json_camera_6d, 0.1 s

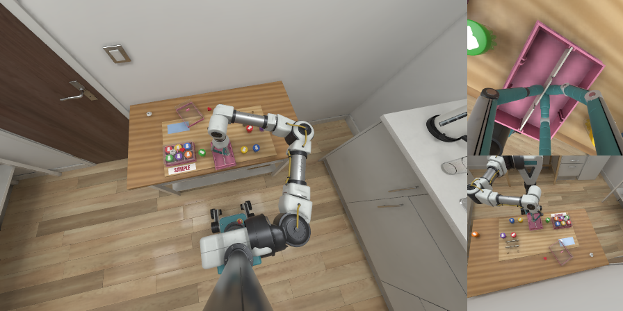R -62 -19 926, 1 34 94, 97 -23 7, 2, tips 0 -10 199, 5 3 200, -5 3 200. Base. Camera 896, 0 -36 -93
{"arm": {"position": [-0.062, -0.019, 0.926], "rotation": [-0.238, -0.912, 0.334, 0.971, -0.228, 0.070], "gripper": 0.002, "thumb": [0.000, -0.010, 0.199], "index": [0.005, 0.003, 0.200], "middle": [-0.005, 0.003, 0.200]}, "base": [0.000, 0.000, 0.000]}

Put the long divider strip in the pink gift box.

{"arm": {"position": [-0.062, -0.019, 0.925], "rotation": [-0.239, -0.912, 0.333, 0.971, -0.228, 0.071], "gripper": 0.003, "thumb": [0.000, -0.010, 0.199], "index": [0.007, 0.004, 0.199], "middle": [-0.007, 0.004, 0.199]}, "base": [0.000, 0.000, 0.000]}
